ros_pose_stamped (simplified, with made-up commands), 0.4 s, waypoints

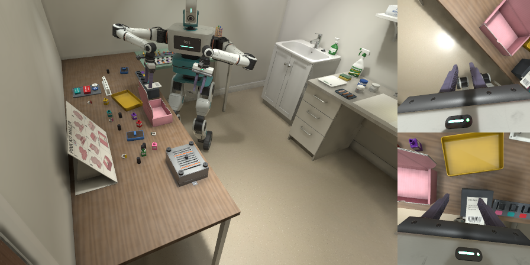R 372 -220 130, 10 -11 -99, -76 -65 -1, 88. L 444 171 191, 12 -15 -98, 4 -99 16, 36. Base. Camera 1764 490 953, -75 -17 -64, -26 96 5
right_pose: {position: {x: 0.3722, y: -0.2200, z: 0.1301}, orientation: {x: 0.905, y: -0.418, z: 0.070, w: 0.027}}
right_gripper: {position: 0.0884}
left_pose: {position: {x: 0.4437, y: 0.1708, z: 0.1910}, orientation: {x: 0.995, y: 0.023, z: 0.057, w: 0.078}}
left_gripper: {position: 0.0355}
base: {forward: 0.0000, left: 0.0000, turn_left: 0.000}

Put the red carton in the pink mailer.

right_pose: {position: {x: 0.3882, y: -0.3657, z: 0.1321}, orientation: {x: 0.903, y: -0.422, z: 0.076, w: 0.036}}
right_gripper: {position: 0.1145}
left_pose: {position: {x: 0.4437, y: 0.1708, z: 0.1909}, orientation: {x: 0.995, y: 0.023, z: 0.057, w: 0.078}}
base: {forward: -0.0001, left: 0.0001, turn_left: 0.000}
